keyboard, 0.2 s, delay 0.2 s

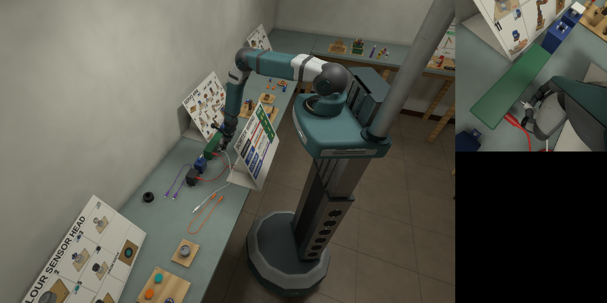R -47 1011 1035, -37 81 -45, 26 56 79, 0, tips 18 35 106, 19 55 107, 7 45 63. Base. Camera 1043, 0 70 72, 100 0 0

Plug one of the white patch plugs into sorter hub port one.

> a3 w1
